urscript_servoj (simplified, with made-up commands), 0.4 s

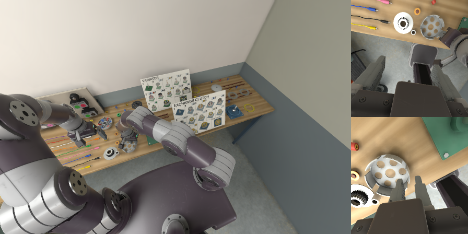R joints -39 70 12 61 0 36 63, 446 130 931, -1 0 -100, -40 -92 0, 24. L joints 14 14 23 105 0 39 -14, 407 278 1159, 0 0 -100, 0 -100 0, 94. Torso joints 888. Base. Camera 11 -23 1753, 54 -20 -82, -34 -94 0
right: servoj([-0.6889, 1.2244, 0.2106, 1.0722, 0.0079, 0.6363, 1.0944])
right: rq_move(191)
left: servoj([0.2496, 0.2404, 0.3971, 1.8287, 0.0017, 0.6785, -0.2508])
left: rq_move(0)
set_torso([0.888])
set_base([0.000, 0.000, 0.0000])

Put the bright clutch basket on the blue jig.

right: servoj([-0.6952, 1.3457, 0.1997, 0.9779, 0.0020, 0.6111, 1.1143])
set_base([0.000, 0.000, 0.0001])
